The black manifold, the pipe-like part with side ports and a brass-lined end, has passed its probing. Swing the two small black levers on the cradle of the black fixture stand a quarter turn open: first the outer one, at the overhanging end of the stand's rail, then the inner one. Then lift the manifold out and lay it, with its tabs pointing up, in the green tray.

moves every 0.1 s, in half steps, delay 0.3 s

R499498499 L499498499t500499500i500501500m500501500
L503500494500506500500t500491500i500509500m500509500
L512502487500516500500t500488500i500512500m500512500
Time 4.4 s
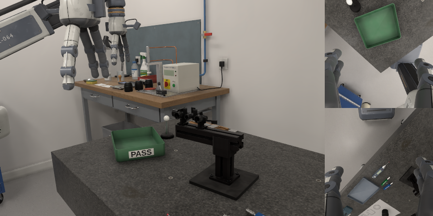C514 R468513377500600500512500599126t500425646i512574647m488574647e446463371 L466513500500600500487500401126t500575645i512426647m488426647e446463487

L529508475501534499500t500489500i500511500m500511500
L542514463500554497500t500491500i500511500m500511500
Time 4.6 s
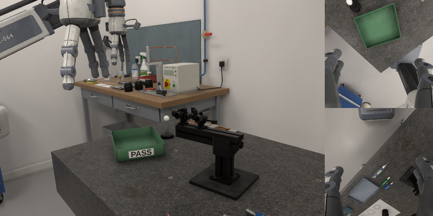C514 R469513377500600500512500599126t500425646i512574647m488574647e446463371 L466513500500600500487500401126t500574646i512427647m488427647e446463487

L553518454500566497500t500493500i500511500m500511500
L559520451501572499500t500494500i500511500m500511500
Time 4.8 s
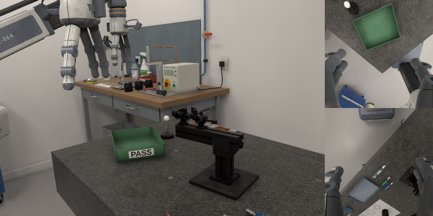C514 R468513377500600500512500599126t500425646i512574647m488574647e446463371 L468514498500600500480500402113t500566646i512436647m488436647e447463486

L563520449501576499500t500494500i500511500m500511500
L563522446500578497500t500494500i500510500m500510500
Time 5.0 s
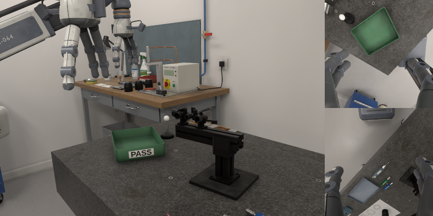C514 R469513377500600500512500599126t500425646i512574647m488574647e446463371 L473516494501600500459501409102t500561646i512441647m488441647e451465484

L563522446501576496500t500493500i500504500m500504500
L561520448503576497500t500492500i500504500m500504500
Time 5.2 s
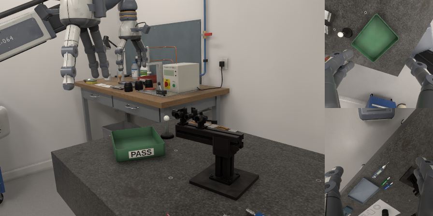C514 R469513377500600500512500599126t500425646i512574647m488574647e446463371 L481519488501600501432501427090t500556646i512449647m488449647e459467478

L560520449503576497500t500491500i500503500m500503500
L561520448503576497500t500496500i500507500m500507500
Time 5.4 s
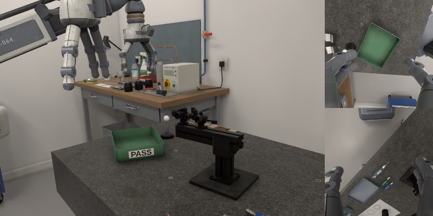C514 R469513377500600500512500599126t500425646i512574647m488574647e446463371 L486521484502600500418502443083t500554646i512454647m488454647e461468476

L561522448503576497500t500500499i500502500m500502500
L561522448503576497500t500499500
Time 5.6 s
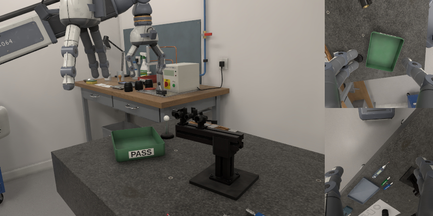C514 R469513377500600500512500599126t500425646i512574647m488574647e446463371 L493523479503600501406503467077t500549646i512455647m488455647e467470471

L563520449503576497500t500494499i500504499m500504499
L563520449503576497500t500484499i500511499m500511499
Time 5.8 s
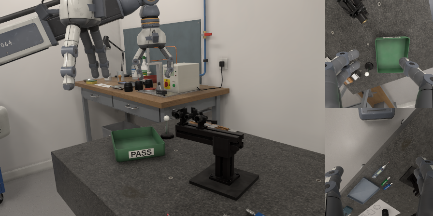C514 R469513377500600500512500599126t500425646i512574647m488574647e446463371 L499526473504600501400504493070t500546646i512458647m488458647e472472467

L561520448504576498500t500499500i500498500m500498500
L561522448504576498500
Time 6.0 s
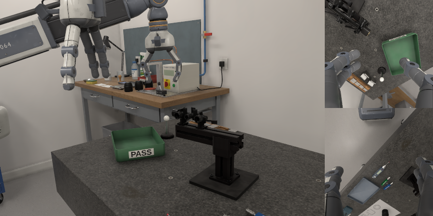C514 R469513377500600500512500599126t500425646i512574647m488574647e446463371 L506528468505600501402504520071t500546646i512458647m488458647e478474462

L559522451504574498500
L557518452503572497500
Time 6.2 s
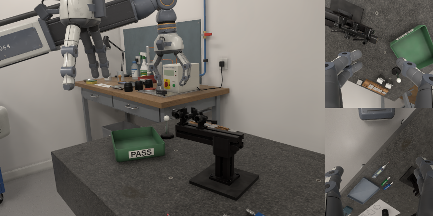C514 R469513377500600500512500599126t500425646i512574647m488574647e446463371 L513531463505600501411504546056t500538645i512464646m488464646e484476458

L545514460503558497500i500499500m500499500
L531510472503542497500
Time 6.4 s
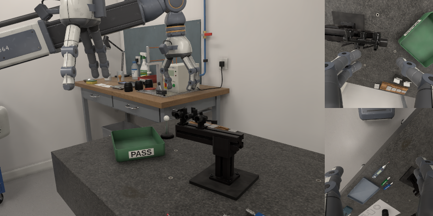C514 R469513377500600500512500599126t500425646i512574647m488574647e446463371 L519533457505600501427503568066t500542646i512459647m488459647e490478454

L515504484501524499500
L505498494
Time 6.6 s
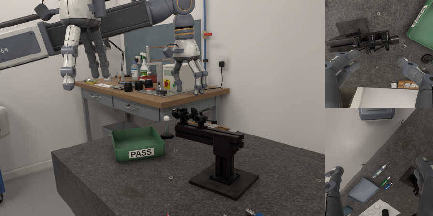C514 R469513377500600500512500599126t500425646i512574647m488574647e446463371 L525535453506600501446503584069t500544646i512457647m488457647e495480450

hold
L497496500
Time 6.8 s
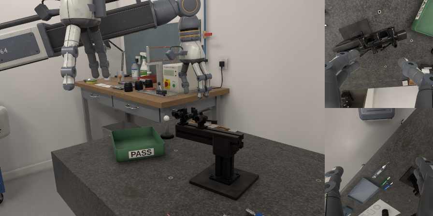C514 R469513377500600500512500599126t500425646i512574647m488574647e446463371 L528537450507600501457502590069t500544646i512457647m488457647e499481447

hold
hold
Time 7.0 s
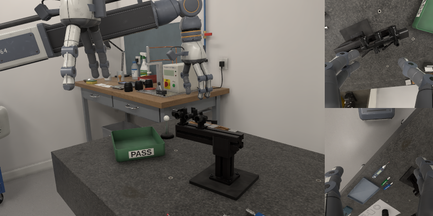C514 R469513377500600500512500599126t500425646i512574647m488574647e446463371 L529537450507600501459502591069t500544646i512457647m488457647e499481447

hold
L496494499
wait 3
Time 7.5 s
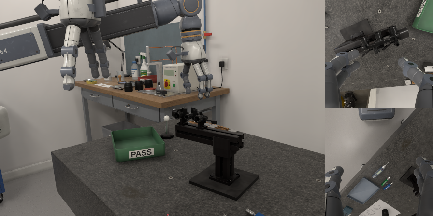C514 R469513377500600500512500599126t500425646i512574647m488574647e446463371 L529537450507600501458502591069t500544646i512457647m488457647e499481447

L509502505504500493500
L523508513508500485500
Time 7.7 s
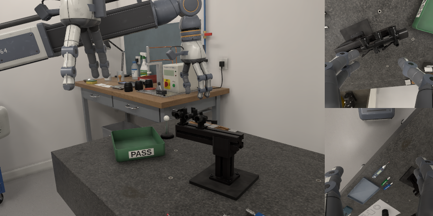C514 R469513377500600500512500599126t500425646i512574647m488574647e446463371 L528536450507600501458502591069t500544646i512457647m488457647e499481447

L543516521513500474500
L564524528518500465500
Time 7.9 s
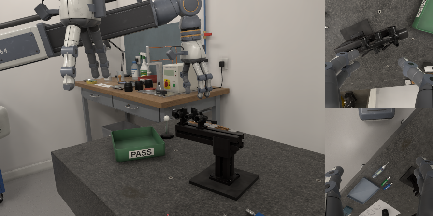C514 R469513377500600500512500599126t500425646i512574647m488574647e446463371 L528536450507600501458502591069t500544646i512457647m488457647e499481447

L575530533519500458500
L581532536522500455500
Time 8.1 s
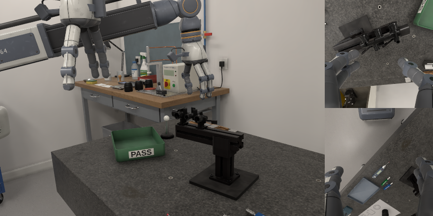C514 R469513377500600500512500599126t500425646i512574647m488574647e446463371 L531537451512599503458502591069t500544646i512457647m488457647e499482447

L581534539523500454500
L582534537525500452500
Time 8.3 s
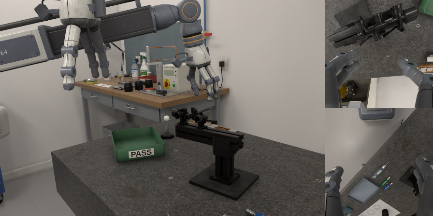C514 R469513377500600500512500599126t500425646i512574647m488574647e446463371 L537540454523597509458502591069t500544646i512457647m488457647e498486446

L582534537522500452500
L581536536521500454500
